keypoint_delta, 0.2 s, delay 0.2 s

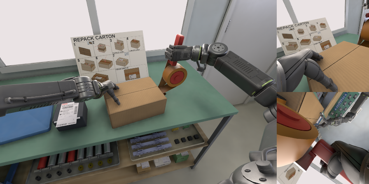R 125 269 580, -55 12 83, -83 -2 -55, 0, tips 7 31 90, 16 26 84, 5 24 70, -7 21 68, -15 23 66. L -97 410 444, 48 86 16, 15 9 -98, 81, tips 17 10 103, 18 -85 106, 4 -89 105, -7 -92 101, -24 -88 86. Base. Head -26 41. Camera 1346, 0 66 75, 100 0 0

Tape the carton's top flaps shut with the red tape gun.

R476492493501501499501500500t501505498i500500501m500500497r500499498l502498494 L501508501500499499500501499t496498501i500497499m499499500r497502501l500499500 B500500500
